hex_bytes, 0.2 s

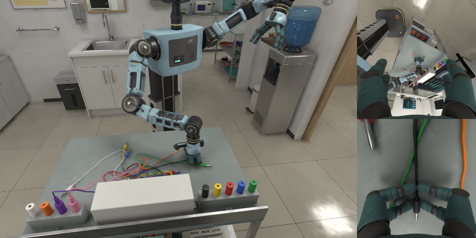R 62 741 695, 0 100 0, -26 0 97, 0, tips 19 -7 110, 19 9 109, -19 15 109, -19 -14 109. L 409 248 978, -33 91 -23, 57 0 -82, 112, tips 19 66 131, 19 -66 131, -19 -66 131, -19 66 131. Base. Camera 734, 0 57 82, 100 1 0

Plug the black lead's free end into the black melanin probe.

800800800800800800FFF80086F79780075D75780073575F8008C675F800800800800800800000800800800800800800800800800800800800800800800
